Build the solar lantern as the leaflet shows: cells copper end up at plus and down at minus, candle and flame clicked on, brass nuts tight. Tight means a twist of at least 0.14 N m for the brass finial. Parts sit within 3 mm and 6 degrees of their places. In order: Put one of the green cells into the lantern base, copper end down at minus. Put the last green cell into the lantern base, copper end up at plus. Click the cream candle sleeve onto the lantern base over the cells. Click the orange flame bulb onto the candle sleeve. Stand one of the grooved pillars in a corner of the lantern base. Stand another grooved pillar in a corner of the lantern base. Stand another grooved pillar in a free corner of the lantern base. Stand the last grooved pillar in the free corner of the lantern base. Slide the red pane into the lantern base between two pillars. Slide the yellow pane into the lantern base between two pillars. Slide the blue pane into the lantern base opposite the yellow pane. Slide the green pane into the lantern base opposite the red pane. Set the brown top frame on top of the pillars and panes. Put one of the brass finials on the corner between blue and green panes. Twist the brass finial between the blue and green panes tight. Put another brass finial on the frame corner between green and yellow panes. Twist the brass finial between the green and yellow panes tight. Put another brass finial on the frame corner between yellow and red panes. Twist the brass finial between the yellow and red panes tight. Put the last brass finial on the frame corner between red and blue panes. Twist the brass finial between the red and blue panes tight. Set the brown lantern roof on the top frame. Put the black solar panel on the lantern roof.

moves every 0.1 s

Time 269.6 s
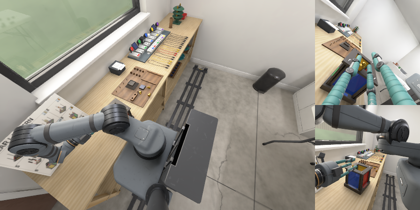C558 R413659331557501582508400496040e386603275

R500474500492501513500
R500479499486502524500
R501480500481504531500
R501479501479507533500
R500479501478509533500
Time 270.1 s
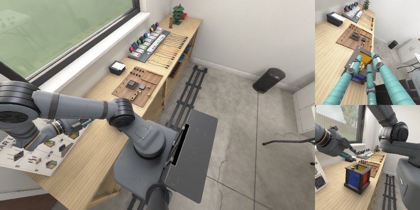C558 R413647331548554569556420523037e407563288

R500479501478511532500
R501484502480511527500
R502492504482510521500
R501505503481510520500
R500515502479512521500
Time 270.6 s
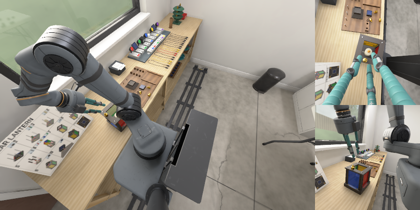C558 R414644332523592533589467530037e443543311

R500520500478513520500
R499520498478513519500
R498515498483510515500
R498509500489506509500
R499504499494503504500
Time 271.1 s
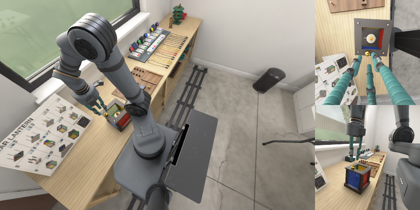C558 R413651332500600501598499518037e458541322

R499502499
hold
hold
R501500500
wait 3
R501508501
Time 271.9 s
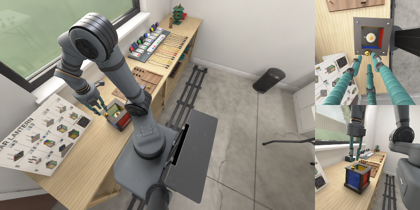C558 R414652331500600500598500518037e459541322

R502517502500500501500
R502525502
R501529501499500501500
R500526500
R500518500
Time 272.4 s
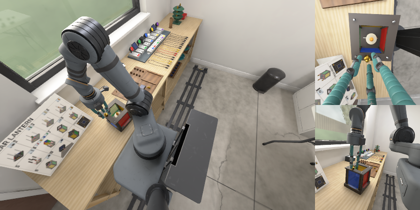C558 R414664332499600499598501518037e451544325

R500508500
hold
hold
R500500500501500500464
hold
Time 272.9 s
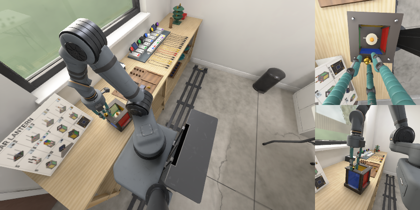C558 R414667332499600500598501518035e449545325

R500500500
hold
hold
hold
hold
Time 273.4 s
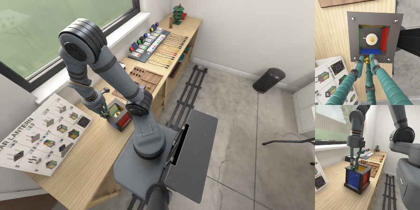C558 R414667332499600500598501518021e449545325

hold
hold
hold
R500494500
R498489501500500501500
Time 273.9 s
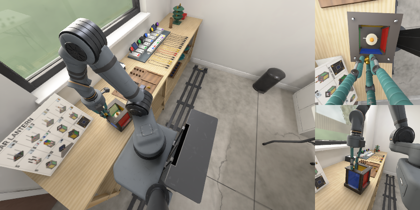C558 R414666332499600500598501518020e450544325

R493491506
R487496510
R483499513
R482500513
R487500509
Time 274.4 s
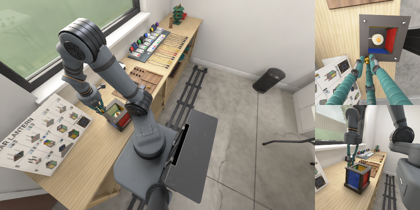C558 R408663337498600500598502518020e447546327

R494501505
R498501501
hold
R500502500
R500504500
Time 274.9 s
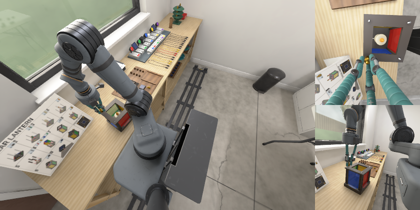C558 R406664338498600500598502518020e446546328

R500505500
R500505500
R500503500
hold
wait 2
R500502501
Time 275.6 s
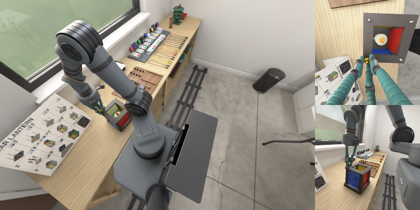C558 R406666338498600500598502518020e444547328

R500503501
hold
hold
R500503501500523500500
R500503501500547500500
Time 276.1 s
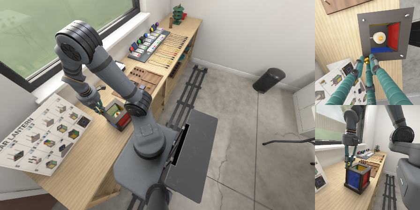C558 R405666338498600500600502504020e444547328

R500503501500555499500
R500503501500555499500e498503501
R501503501500556500500
R501503501500556500500
R501503501499556499500
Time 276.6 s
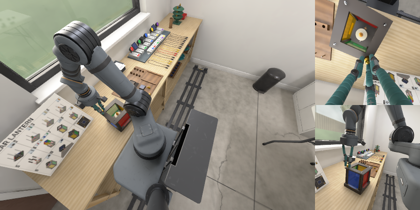C558 R405666339500600502546502411020e443547328

R501503501499556500500
R501503501500556500500
R501503501500556500500
R501503501500556500500
R501503501500556500500
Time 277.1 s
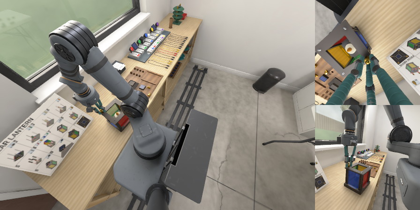C558 R405666339501600501446502416020e441547327

R501503500500556500500
R501503500500556500500
R501503500500557500500
R501503500500556500500
R501503500500556500500
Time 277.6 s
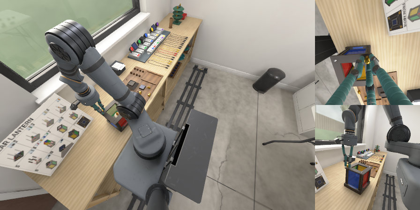C558 R405666338501600499400501504020e439546326

R501503500500556500500
R501503500500556500500
R501503500500556500500
R501503500500556500500
R501503500500556499500
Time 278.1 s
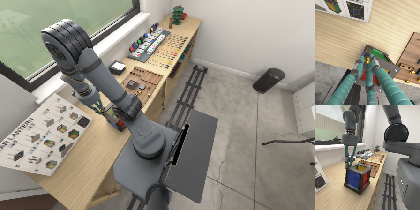C558 R405666339500600498454502589020e438545325

R501503500500556499500
R501503500500552500500
R501502500500533499500
R501502500500513499500
hold
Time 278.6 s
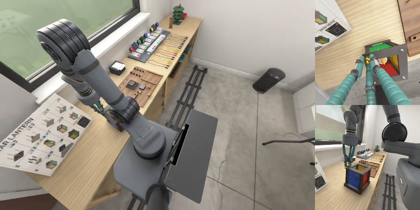C558 R406666338499600498513502599020e437544323

hold
R501503500500500499511
hold
hold
R500501500500500500500
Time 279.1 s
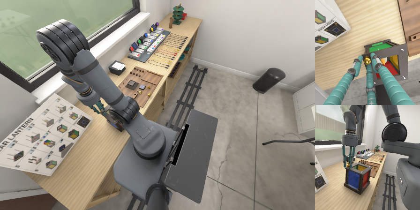C558 R406667338500600498513502599032e436545324

R500499500500496500500
R500499500500477500500
R499500500500456500500
R500500500499446500500
R500500500499445500500
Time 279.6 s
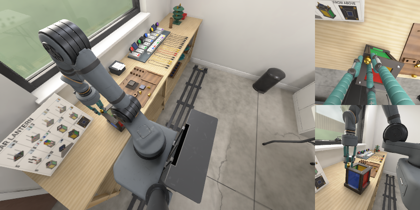C558 R406666338501600498450502586031e437545325

R500500501500445501500
R500500500500445501500
R500500500499445500500e505503505
R500500500499445500500
R501500501500445500500
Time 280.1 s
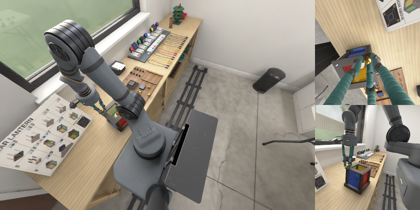C558 R406666338502600499400502500031e438546326

R500499500500445501500
R499500500499445500500
R500500500499445500500
R500500501500445500500
R500500500500445500500
